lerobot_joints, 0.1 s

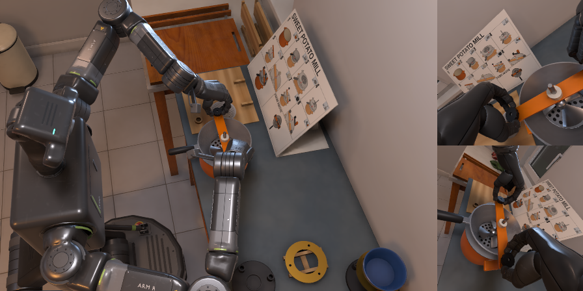R joints 94 28 -79 101 85 -63 13, 467 27 150, 1 3 -100, 47 88 3, 21, tips 15 29 124, 24 65 125, 6 65 125, -9 40 61, -21 40 55. L joints 118 57 -105 125 67 -78 77, 459 223 151, 3 1 -100, -99 -12 -3, 22, tips 16 -29 124, 24 -65 125, 6 -66 125, -10 -40 61, -21 -39 55. Torso joints 276. Base. Camera 306 -509 1182, 11 50 -86, 98 -20 1
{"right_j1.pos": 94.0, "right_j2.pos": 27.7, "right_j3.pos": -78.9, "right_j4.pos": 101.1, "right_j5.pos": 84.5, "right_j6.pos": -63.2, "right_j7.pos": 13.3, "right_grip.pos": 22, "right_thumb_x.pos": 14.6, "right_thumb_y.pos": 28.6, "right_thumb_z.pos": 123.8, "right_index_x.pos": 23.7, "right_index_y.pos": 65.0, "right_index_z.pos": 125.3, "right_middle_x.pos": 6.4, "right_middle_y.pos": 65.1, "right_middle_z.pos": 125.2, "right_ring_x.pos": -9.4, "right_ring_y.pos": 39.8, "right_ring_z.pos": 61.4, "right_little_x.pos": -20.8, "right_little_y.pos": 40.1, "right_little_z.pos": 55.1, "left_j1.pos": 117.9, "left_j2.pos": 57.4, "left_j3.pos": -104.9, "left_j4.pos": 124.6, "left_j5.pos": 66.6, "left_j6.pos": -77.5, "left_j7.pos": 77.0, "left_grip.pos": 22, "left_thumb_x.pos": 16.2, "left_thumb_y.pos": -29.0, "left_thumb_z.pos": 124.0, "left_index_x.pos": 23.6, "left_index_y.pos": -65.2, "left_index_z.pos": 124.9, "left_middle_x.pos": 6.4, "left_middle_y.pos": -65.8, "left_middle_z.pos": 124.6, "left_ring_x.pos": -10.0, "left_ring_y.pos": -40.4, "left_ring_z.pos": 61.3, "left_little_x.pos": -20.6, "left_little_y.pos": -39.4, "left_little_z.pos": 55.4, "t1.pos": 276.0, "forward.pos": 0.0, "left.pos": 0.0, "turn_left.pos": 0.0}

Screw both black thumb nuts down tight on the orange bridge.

{"right_j1.pos": 96.3, "right_j2.pos": 25.3, "right_j3.pos": -81.0, "right_j4.pos": 107.3, "right_j5.pos": 67.8, "right_j6.pos": -71.9, "right_j7.pos": 47.9, "right_grip.pos": 7, "right_thumb_x.pos": 16.3, "right_thumb_y.pos": 40.5, "right_thumb_z.pos": 120.6, "right_index_x.pos": 22.8, "right_index_y.pos": 59.0, "right_index_z.pos": 123.9, "right_middle_x.pos": 6.2, "right_middle_y.pos": 58.2, "right_middle_z.pos": 122.9, "right_ring_x.pos": -9.4, "right_ring_y.pos": 39.8, "right_ring_z.pos": 58.4, "right_little_x.pos": -20.8, "right_little_y.pos": 40.1, "right_little_z.pos": 53.1, "left_j1.pos": 116.5, "left_j2.pos": 64.5, "left_j3.pos": -103.5, "left_j4.pos": 121.9, "left_j5.pos": 75.6, "left_j6.pos": -61.8, "left_j7.pos": 45.2, "left_grip.pos": 7, "left_thumb_x.pos": 15.1, "left_thumb_y.pos": -41.1, "left_thumb_z.pos": 120.9, "left_index_x.pos": 22.5, "left_index_y.pos": -58.5, "left_index_z.pos": 123.1, "left_middle_x.pos": 6.3, "left_middle_y.pos": -60.1, "left_middle_z.pos": 122.7, "left_ring_x.pos": -10.0, "left_ring_y.pos": -41.4, "left_ring_z.pos": 58.3, "left_little_x.pos": -20.6, "left_little_y.pos": -39.4, "left_little_z.pos": 53.4, "t1.pos": 274.7, "forward.pos": 0.0, "left.pos": -0.1, "turn_left.pos": 0.0}
